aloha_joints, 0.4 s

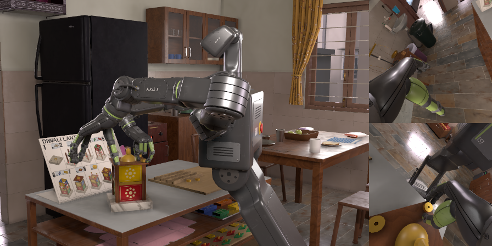R joints 94 31 -100 81 126 -102 -121, 421 -160 209, 0 0 -100, -99 14 0, 30, tips 15 24 124, 24 70 126, 6 69 125, -10 40 66, -21 39 60. L joints 57 119 -46 135 96 -55 26, 314 399 326, 1 0 -100, -100 0 -1, 96, tips 15 12 123, 21 -106 124, 4 -106 125, -13 -107 122, -28 -104 102. Torso joints 448. Base. Camera -273 1419 574, 31 -94 -12, -95 -31 1
[1.001, 2.085, -0.797, 2.350, 1.676, -0.962, 0.456, 1.00, 0.015, 0.012, 0.123, 0.021, -0.106, 0.124, 0.004, -0.106, 0.125, -0.013, -0.107, 0.122, -0.028, -0.104, 0.102, 1.640, 0.547, -1.752, 1.416, 2.200, -1.789, -2.114, 0.32, 0.015, 0.024, 0.124, 0.024, 0.070, 0.126, 0.006, 0.069, 0.125, -0.010, 0.040, 0.066, -0.021, 0.039, 0.060, 0.448, 0.000, 0.000, 0.000]

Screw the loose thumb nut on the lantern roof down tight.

[1.001, 2.084, -0.793, 2.349, 1.680, -0.965, 0.455, 1.00, 0.015, 0.012, 0.123, 0.021, -0.106, 0.124, 0.004, -0.106, 0.125, -0.013, -0.107, 0.122, -0.028, -0.104, 0.102, 1.652, 0.600, -1.764, 1.442, 2.245, -1.698, -1.969, 0.17, 0.015, 0.031, 0.124, 0.024, 0.060, 0.126, 0.006, 0.061, 0.125, -0.010, 0.040, 0.066, -0.021, 0.039, 0.060, 0.447, 0.000, 0.000, 0.000]
